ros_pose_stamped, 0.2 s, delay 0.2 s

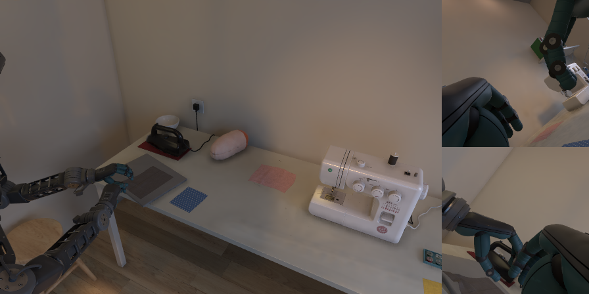R 441 -165 885, 43 52 -74, 48 56 67, 28, tips 15 26 124, 21 68 125, 4 68 125, -13 68 122. L 518 -84 872, 72 -32 -62, -57 25 -79, 28, tips 15 -25 124, 21 -68 125, 4 -68 125, -12 -68 121. Base. Camera 233 -1182 1735, 49 68 -54, 82 -58 0
right_pose: {position: {x: 0.4408, y: -0.1654, z: 0.8847}, orientation: {x: 0.320, y: 0.876, z: 0.340, w: 0.123}}
right_gripper: {position: 0.0278}
right_thumb: {thumb_x: 0.0153, thumb_y: 0.0255, thumb_z: 0.1243}
right_index: {index_x: 0.0212, index_y: 0.0685, index_z: 0.1248}
right_middle: {middle_x: 0.0038, middle_y: 0.0683, middle_z: 0.1249}
right_ring: {ring_x: -0.0127, ring_y: 0.0683, ring_z: 0.1215}
left_pose: {position: {x: 0.5183, y: -0.0835, z: 0.8722}, orientation: {x: -0.491, y: 0.754, z: -0.368, w: 0.235}}
left_gripper: {position: 0.0275}
left_thumb: {thumb_x: 0.0151, thumb_y: -0.0255, thumb_z: 0.1240}
left_index: {index_x: 0.0209, index_y: -0.0681, index_z: 0.1253}
left_middle: {middle_x: 0.0040, middle_y: -0.0679, middle_z: 0.1252}
left_ring: {ring_x: -0.0123, ring_y: -0.0680, ring_z: 0.1213}
base: {forward: 0.0000, left: 0.0000, turn_left: 0.000}

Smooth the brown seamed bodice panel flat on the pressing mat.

right_pose: {position: {x: 0.4410, y: -0.1650, z: 0.8845}, orientation: {x: 0.320, y: 0.876, z: 0.340, w: 0.123}}
right_gripper: {position: 0.0282}
right_thumb: {thumb_x: 0.0153, thumb_y: 0.0253, thumb_z: 0.1244}
right_index: {index_x: 0.0212, index_y: 0.0684, index_z: 0.1248}
right_middle: {middle_x: 0.0039, middle_y: 0.0688, middle_z: 0.1251}
right_ring: {ring_x: -0.0127, ring_y: 0.0684, ring_z: 0.1215}
left_pose: {position: {x: 0.5143, y: -0.0554, z: 0.8671}, orientation: {x: -0.541, y: 0.759, z: -0.289, w: 0.220}}
left_gripper: {position: 0.0274}
left_thumb: {thumb_x: 0.0154, thumb_y: -0.0254, thumb_z: 0.1236}
left_index: {index_x: 0.0209, index_y: -0.0686, index_z: 0.1250}
left_middle: {middle_x: 0.0039, middle_y: -0.0678, middle_z: 0.1252}
left_ring: {ring_x: -0.0126, ring_y: -0.0679, ring_z: 0.1220}
base: {forward: 0.0000, left: 0.0001, turn_left: 0.000}
